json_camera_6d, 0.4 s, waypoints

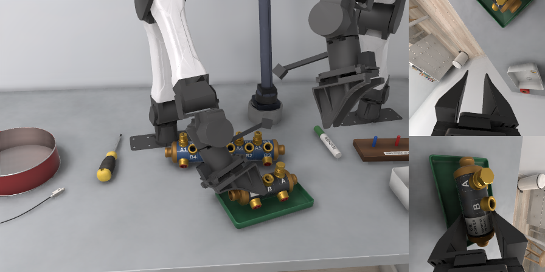R 115 114 902, 49 85 19, 34 2 -94, 53. L 240 -27 782, 14 99 -1, 69 -9 72, 36. Camera 636, 0 -83 -55
{"right": {"position": [0.115, 0.114, 0.902], "rotation": [0.804, -0.524, 0.281, 0.341, 0.019, -0.940], "gripper": 0.053}, "left": {"position": [0.240, -0.027, 0.782], "rotation": [-0.710, 0.101, 0.697, 0.691, -0.090, 0.717], "gripper": 0.036}}

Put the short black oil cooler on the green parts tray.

{"right": {"position": [0.117, 0.120, 0.904], "rotation": [0.801, -0.527, 0.283, 0.336, 0.006, -0.942], "gripper": 0.042}, "left": {"position": [0.240, -0.027, 0.782], "rotation": [-0.710, 0.101, 0.697, 0.691, -0.090, 0.717], "gripper": 0.036}}
